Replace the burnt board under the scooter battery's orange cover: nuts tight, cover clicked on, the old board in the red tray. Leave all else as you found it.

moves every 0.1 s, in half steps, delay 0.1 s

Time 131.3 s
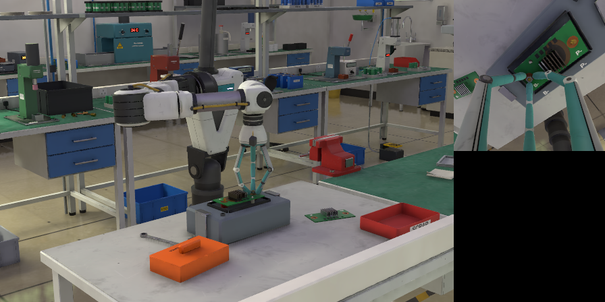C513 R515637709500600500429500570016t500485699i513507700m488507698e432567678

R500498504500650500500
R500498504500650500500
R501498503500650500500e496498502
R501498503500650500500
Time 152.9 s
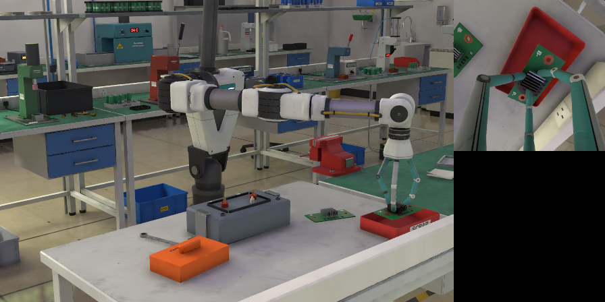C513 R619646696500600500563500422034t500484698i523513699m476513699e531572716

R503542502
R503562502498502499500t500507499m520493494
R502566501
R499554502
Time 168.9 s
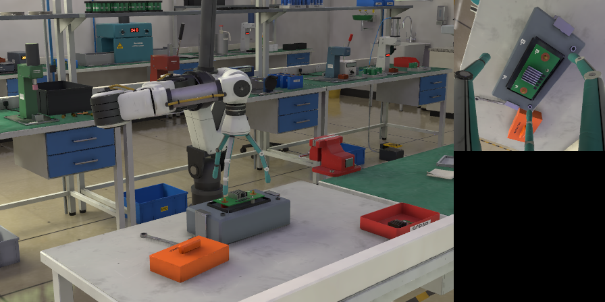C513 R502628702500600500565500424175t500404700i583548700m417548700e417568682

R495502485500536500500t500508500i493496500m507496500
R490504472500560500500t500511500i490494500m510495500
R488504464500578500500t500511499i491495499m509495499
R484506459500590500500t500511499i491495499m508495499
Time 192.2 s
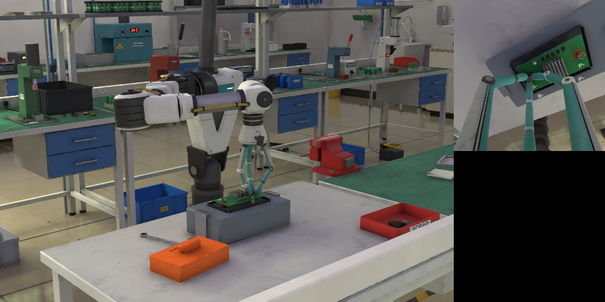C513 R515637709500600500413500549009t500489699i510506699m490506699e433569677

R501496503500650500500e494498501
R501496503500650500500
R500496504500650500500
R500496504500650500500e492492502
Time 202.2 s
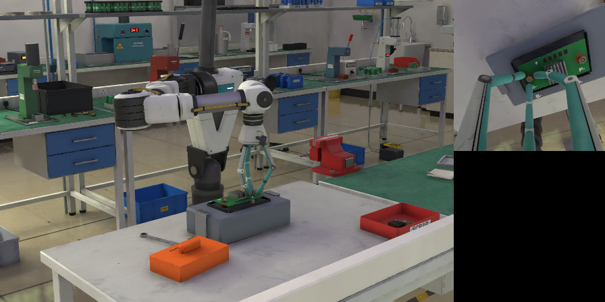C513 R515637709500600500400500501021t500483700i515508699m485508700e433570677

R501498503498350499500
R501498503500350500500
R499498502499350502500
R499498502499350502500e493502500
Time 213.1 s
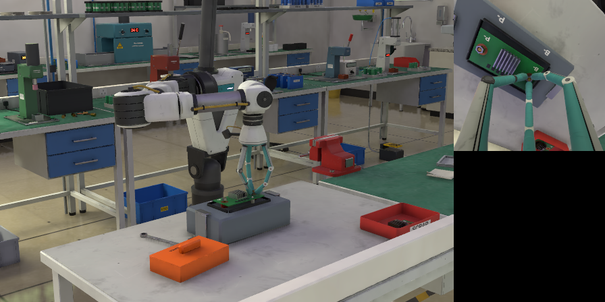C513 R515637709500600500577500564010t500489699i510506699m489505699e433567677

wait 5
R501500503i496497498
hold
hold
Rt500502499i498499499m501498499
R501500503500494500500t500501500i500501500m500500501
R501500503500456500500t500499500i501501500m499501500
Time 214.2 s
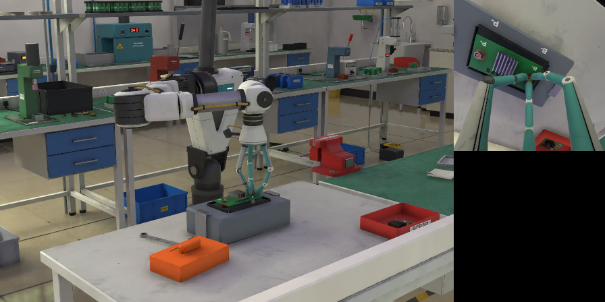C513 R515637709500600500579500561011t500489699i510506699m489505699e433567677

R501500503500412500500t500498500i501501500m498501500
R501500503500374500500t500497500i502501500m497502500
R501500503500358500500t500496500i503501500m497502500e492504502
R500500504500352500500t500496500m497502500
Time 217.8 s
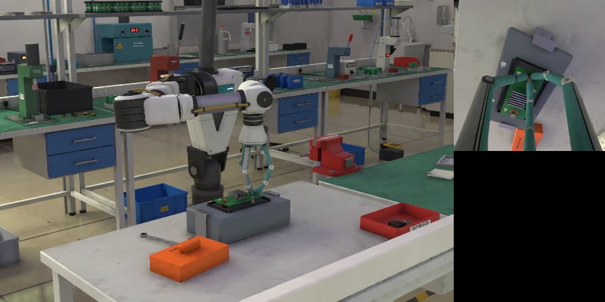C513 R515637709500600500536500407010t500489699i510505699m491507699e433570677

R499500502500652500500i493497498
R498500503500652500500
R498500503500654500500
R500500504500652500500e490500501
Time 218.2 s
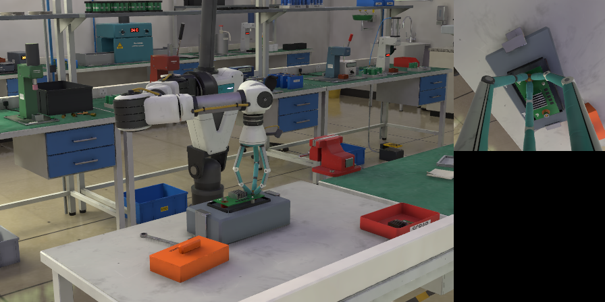C513 R515637709500600500466500406009t500489699i509505699m490506699e433570677

R500500504500652500500
R500500504500652500500
R500500504500652500500e492494502
R500500504500652500500
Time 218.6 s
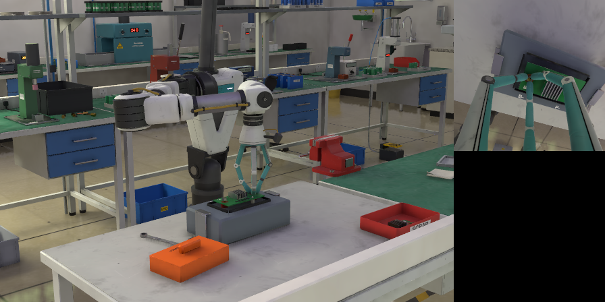C513 R515637709500600500408500460010t500489699i510505699m491506699e433570677

R500500504500652500500i492499498m505493498
R500500504500650500500
R500500504500650500500
R500500504500650500500e490498501
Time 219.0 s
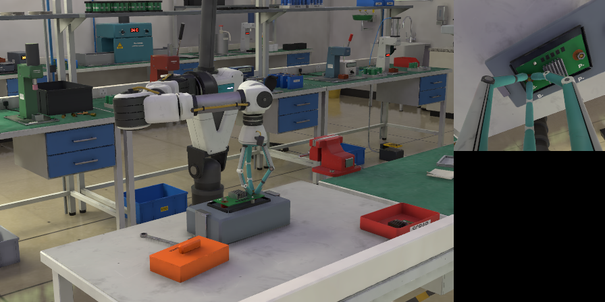C513 R515637709500600500412500548009t500489699i509506699m490506699e433569677

R500500504500650500500
R501500503500652500500
R502500504500652500500
R502500504500652500500e493500500
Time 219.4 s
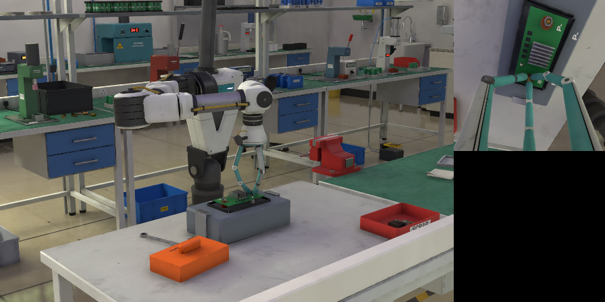C513 R515637709500600500465500594009t500489699i509506699m490505699e433568677

R501500503500650500500
R501500503501650498500
R501500503501644498500e491496503
R501500503500606500500
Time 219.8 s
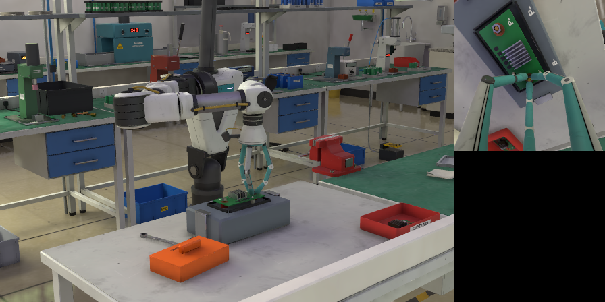C513 R515637709500600500552500585010t500489699i510505699m491507699e432568677

R501500503500562500500
Ri492500498m504491497
hold
Ri496496498
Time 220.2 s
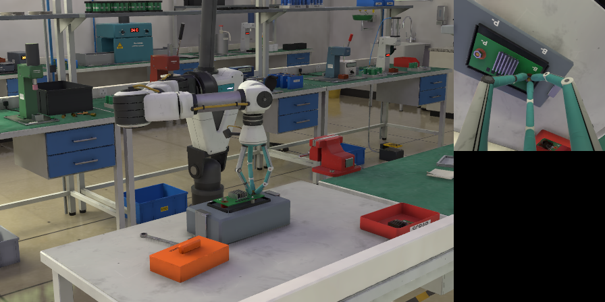C513 R515637709500600500579500561009t500488699i507507699m491507699e433567678

hold
Rt500504499i497496499m504497499
R501500503t500501500i499499500m502501500
Rt500499500i500501500m500503500
Rt500498500i501501500m500503500
Rt500498500i502501500m499503500
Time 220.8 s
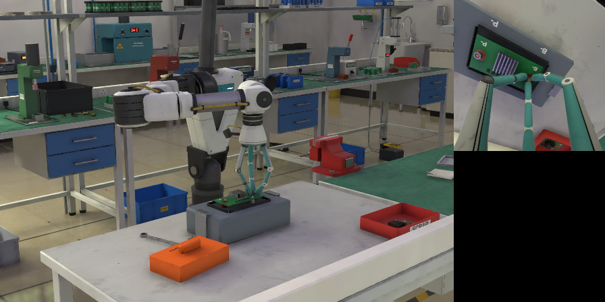C513 R515637709500600500580500561011t500488699i508508699m488504699e432567678

Rt500497500i502501500m498502500
Rt500496500i503502500m497503500
Rt500496500i503502500
R501496503t500496500i503502500m497502500
R501474503500496500500t500497501i503502501
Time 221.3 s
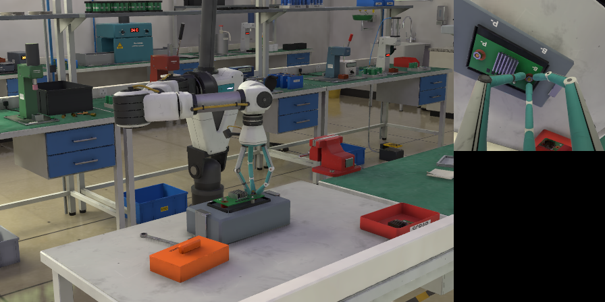C513 R515637709500600500579500561018t500484699i511510699m486508699e433568678

R499452502500488500500i502501501m498501501
R494444498500456500500t500501500i501497500m501500500
R489452495500422500500t500506498i495493498m507496498
R483472489499388502500t500502500i499497500m502499500
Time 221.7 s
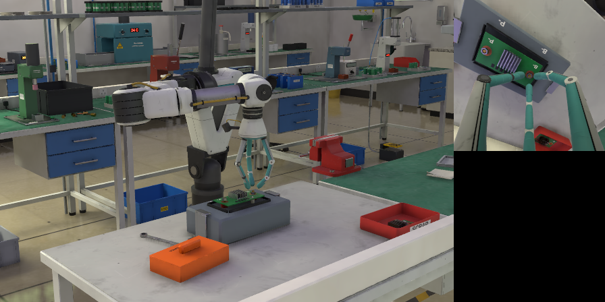C513 R514631709500600500567500574018t500484699i512507699m486508699e432566678

R481484485500368500500t500499501i503501501m499501501
R478494486499358502500e464502508
R480498487500354500500t500499500
R480500487498354499500
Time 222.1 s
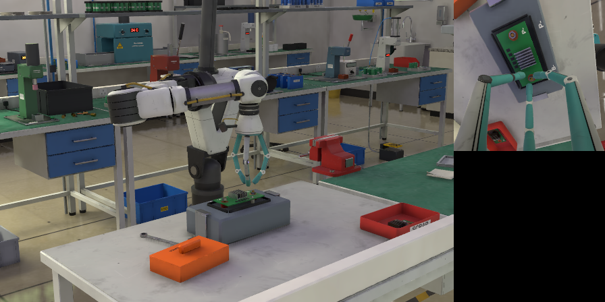C513 R512629706500600500511500599021t500483700i514508700m485508699e429567678

R481500485498354499500
R481500485498354499500
R478500486497352501500
R480500487499352502500e466506509
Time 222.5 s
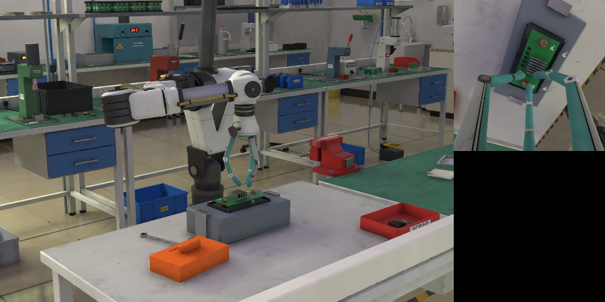C513 R508629703501600500430500571021t500483699i515508700m485508700e423568680

R478500486499352502500e465502511
R479500484500354500500
R481500485500354500500
R480500487500352500500
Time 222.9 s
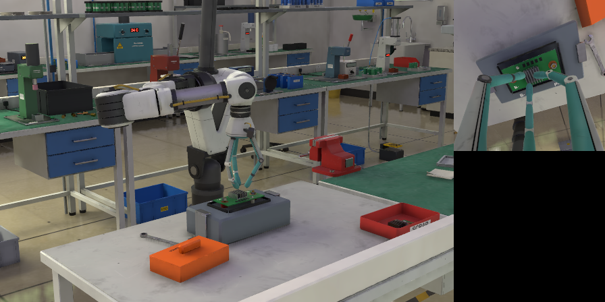C513 R505630701500600500400500499021t500483699i515508700m485508700e419568681

R480500487498352499500
R478500486498352499500
R478500486498354499500e467506514
R479500484500354500500e470502514
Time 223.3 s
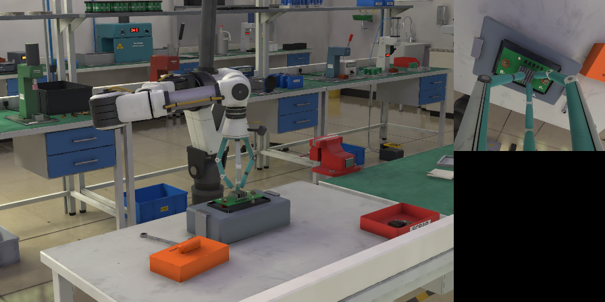C513 R502630698501600500431500428021t500483699i515508700m485508700e415570683

R481500485499352502500e468498513
R481500485499352502500
R480500487498352499500
R480502487500354500500
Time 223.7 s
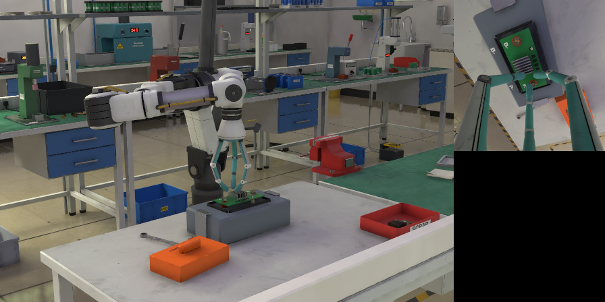C513 R498631695500600500503500400021t500483699i515508700m485508700e411570685

R480500487500354500500
R480500487499356502500
R481500485499362502500
R483500489500382500500
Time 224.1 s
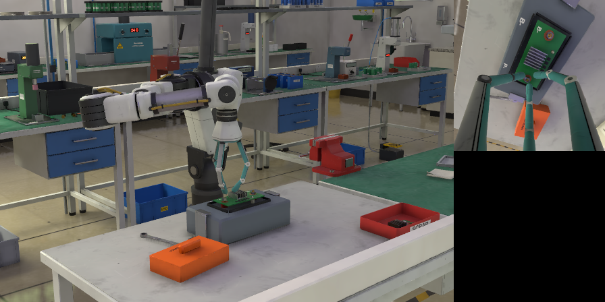C513 R496631693500600500566500425021t500483699i515508700m485508700e409570686

R487500491500406500500
R492498497500440500500
hold
hold
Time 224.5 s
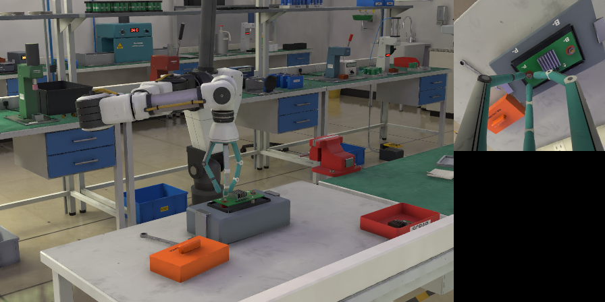C513 R494631691500600500594500465021t500483699i515508700m485508700e406571687

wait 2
R501498503
R501500503
R501510503498496499500
R501522503498494499500
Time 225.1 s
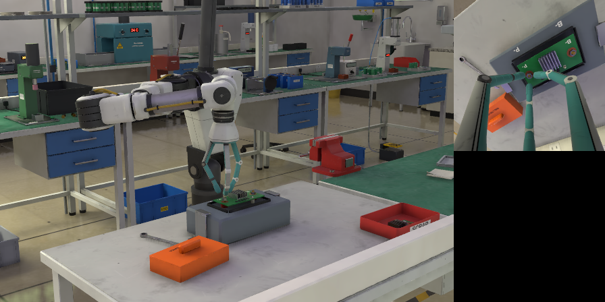C513 R494632691500600500595500467021t500483699i515508700m485508700e406571687

R501530503
R499528502500494500500
R499520502
hold
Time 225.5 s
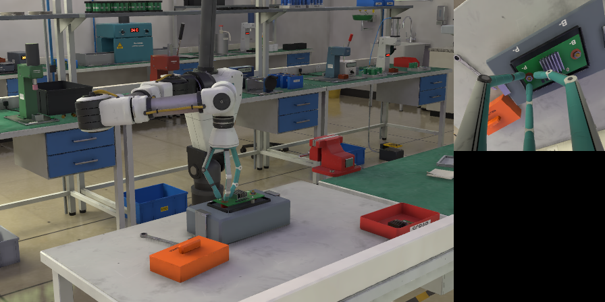C513 R494636691500600500596500471021t500483699i515508700m485508700e405572688

hold
R501500503t500502500i497499500m502499500
Rt500505500i495497500m504498500
Rm504497500
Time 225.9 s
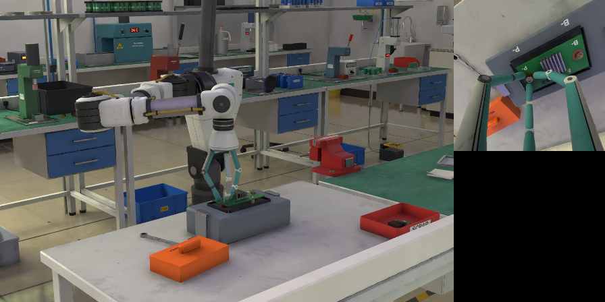C513 R493637691500600500596500471019t500484699i513508700m486508700e405572688

R501498503500502500500t500505500i495497500m504497500
R501496503500510500500t500505500i495497500m504497500
R501498503500546500500t500501500i498499500m501500500
R501498503500590500500t500504498i493496497m506497497e493494503
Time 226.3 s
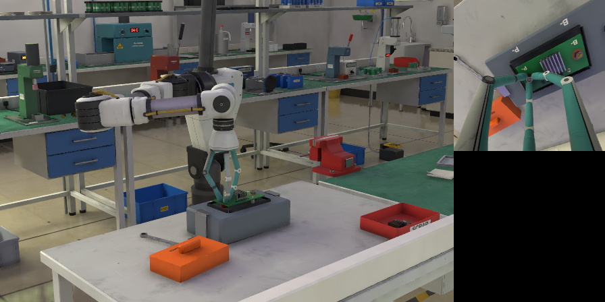C513 R494637691500600500594500465011t500489700i510505701m490506700e405572688

R501498503500624500500t500505497i492496496m508496496
R501498503500642500500m507495497
R501498503500646500500i492498497m506495498
R500496504500650500500
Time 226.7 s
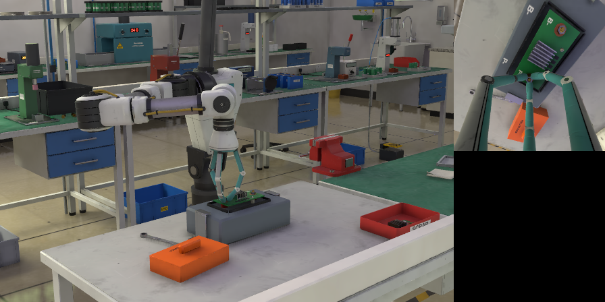C513 R494637691500600500558500418009t500489699i510505700m491506699e405572688

R501496503500650500500t500505499
R501496503500650500500
R501496503500650500500
R500496504500650500500e491498503
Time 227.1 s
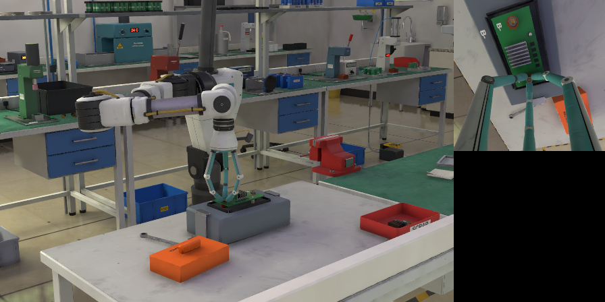C513 R494637691500600500471500404010t500489699i509505700m490506700e406572687

R500498504500650500500
R500496504500650500500
R501496503500650500500
R501496503500650500500
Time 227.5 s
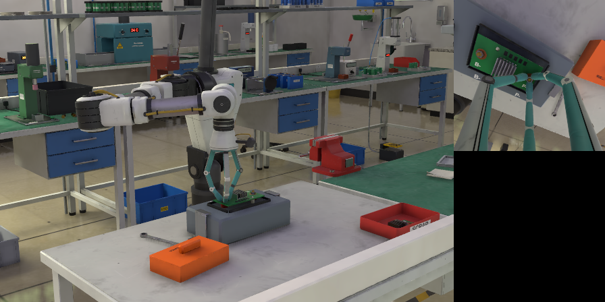C513 R494637691500600500416500446010t500489699i510505700m490506700e405572688

R501496503500650500500e493498503
R500496504500650500500
R500496504500650500500
R500496504500650500500
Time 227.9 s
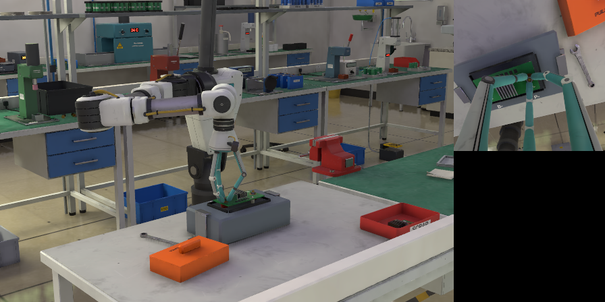C513 R494637691500600500403500524010t500489699i510505700m490506700e405572688

R501496503500650500500
R501496503500650500500
R501496503500650500500e493494503
R501496503500650500500m506494497
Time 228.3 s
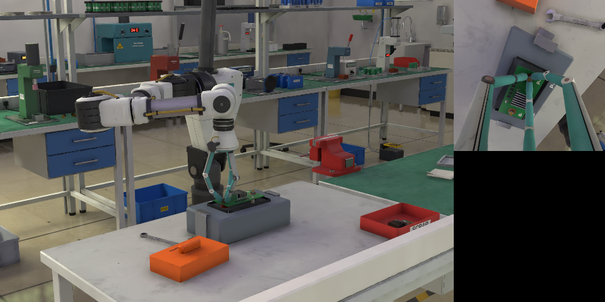C513 R494637691500600500460500591010t500489699i510505700m490506700e405572688

R501496503500650500500
R501498503500650500500
R501496503500650500500
R501496503500642500500
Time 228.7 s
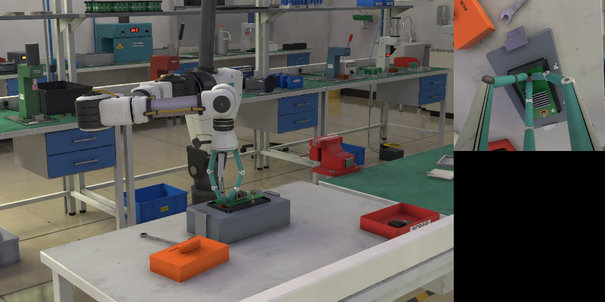C513 R494637691500600500538500592009t500489699i510505700m490505700e405572688

R501496503500604500500
R501496503500560500500
hold
hold
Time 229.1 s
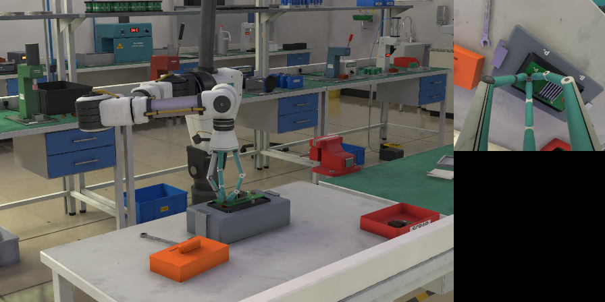C513 R494637691500600500575500566009t500489699i510505700m490505700e406572688

hold
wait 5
R501494503
hold
hold
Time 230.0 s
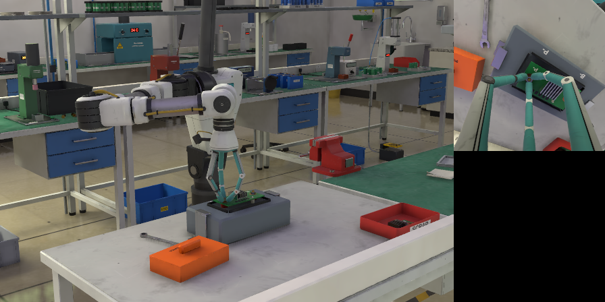C513 R494637691500600500575500566010t500489699i510505700m490505700e406572688

Rt500502499i496498499m503498499
R501496503500494500500t500500499i500499500m500501500
R501496503500456500500t500499500i501500500m499501500
R500496504500412500500t500498500i501501500m498501500
R500498504500376500500i502501500m498501500
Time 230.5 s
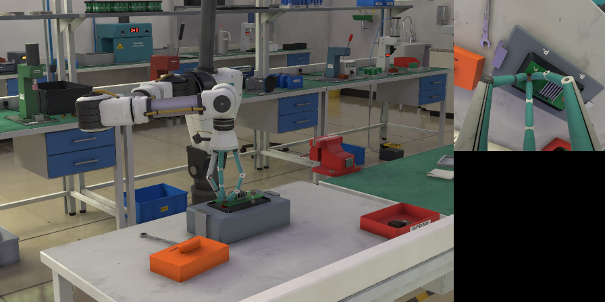C513 R494637691500600500572500569012t500488699i511506700m489506700e406572687

R498498503500358500500t500497500i502502500m497501500e491494503
R499498502498352499500t500497500i503502500m497501500
R501496503498350499500m498501500
R501498503498350499500
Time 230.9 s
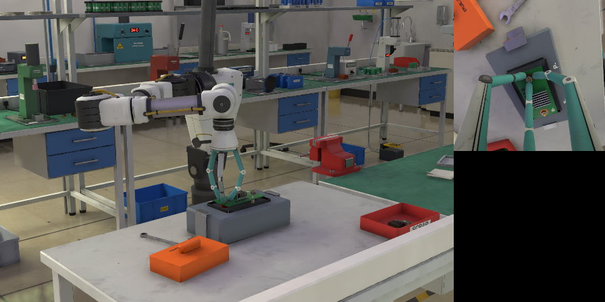C513 R494637691500600500500500600019t500484699i514508700m486507700e405571688

R501498503499350502500
R501498503499350502500
R501498503499350502500
R500498504500350500500
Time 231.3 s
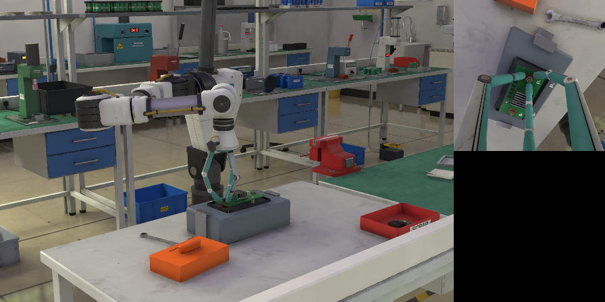C513 R494637691500600500435500576020t500483699i514508700m485508700e406572687

R500498504500350500500
R501498503500350500500e491496503
R501498503498350499500
R501496503498350499500
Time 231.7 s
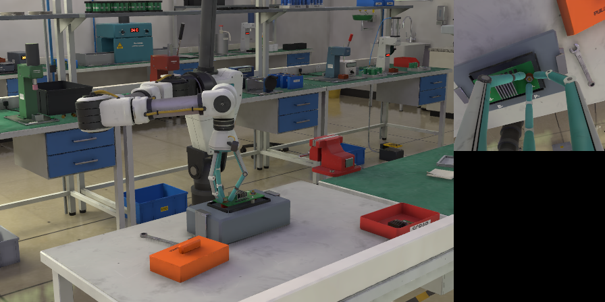C513 R494637691500600500400500495020t500483699i514508700m485508700e406572687

R499498502500350500500
R499498502500350500500
R501498503500350500500
R501498503500350500500
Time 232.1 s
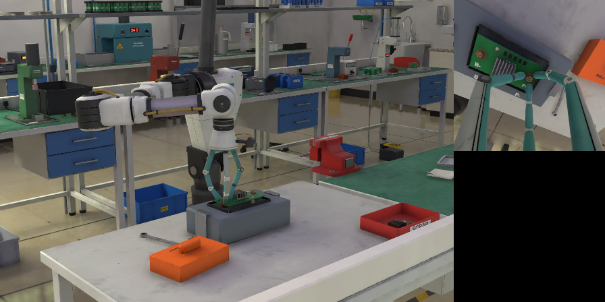C513 R494637691500600500435500424020t500483699i514508700m485508700e405572688

R500498504500350500500
R501498503500350500500e493496503
R501498503500352500500
R501498503498352499500i501500500m500501500
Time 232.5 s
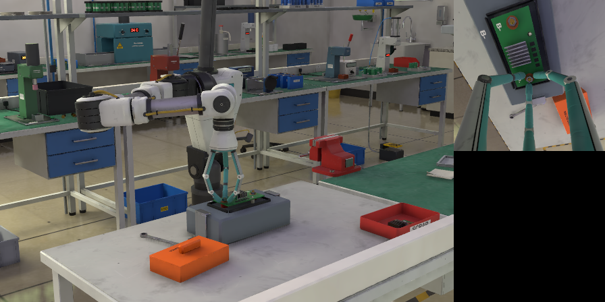C513 R494637691500600500500500400020t500483699i514508700m485508700e405572688

R501498503498350499500
R501498503497350501500
R501498503499358502500t500502501i497498500m503498500
R501498503499396502500t500504501i495497500m505497500
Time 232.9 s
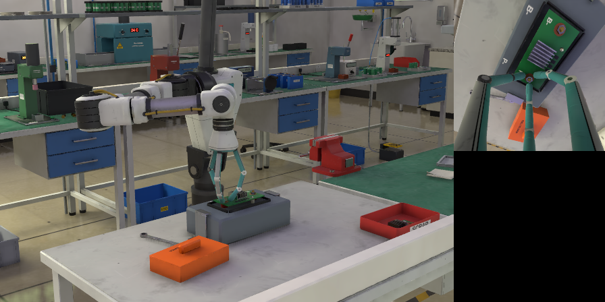C513 R494637691501600500579499439021t500484699i515508700m486508700e405572688

R501498503500440500500t500505500i495497500
Rt500506500i495497500m505497500
R500498504500500500500t500506500i495497500m501500500
R500498504500544500500t500504499i495497498m505497498
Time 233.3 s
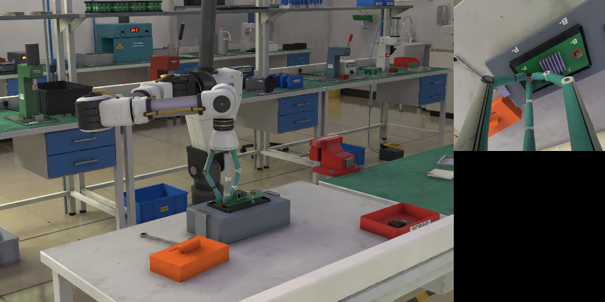C513 R494637691501600500595499470011t500488700i510506700m490506700e405572688

R501498503500588500500t500506497i492495496m509495496
R501498503500624500500t500505497
R501498503500642500500e496496502
R501496503500648500500i492497497m507495497
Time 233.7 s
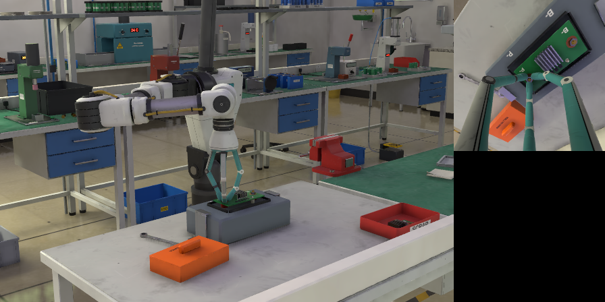C513 R494637691500600500573500432009t500489699i510505700m491506700e405572688

R501496503500650500500
R501496503500650500500
R501496503500650500500
R501496503500650500500
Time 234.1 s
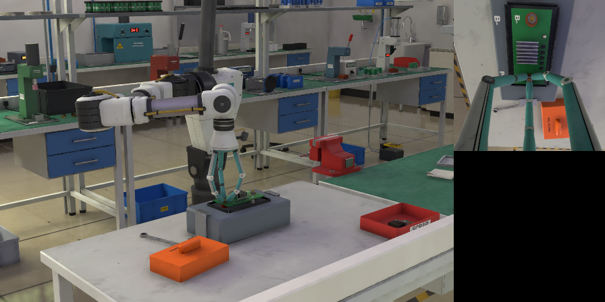C513 R494637691500600500501500400009t500489699i509505700m490505700e406572687

R500496504500650500500
R500496504500650500500e491496503
R500496504498650499500
R501496503498650499500
